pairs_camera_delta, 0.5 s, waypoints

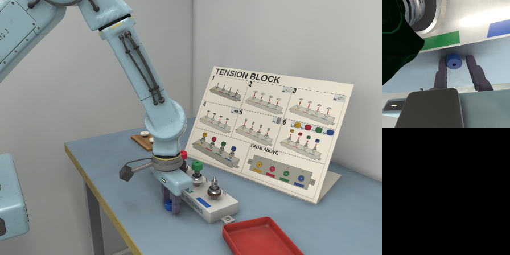R -56 168 745, -2 94 34, 55 29 -78, 35. Camera 427, 0 -94 -34

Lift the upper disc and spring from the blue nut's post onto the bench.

position x=+2 y=-27 z=-9 rotation rx=+0.0 ry=-0.2 rz=-0.1
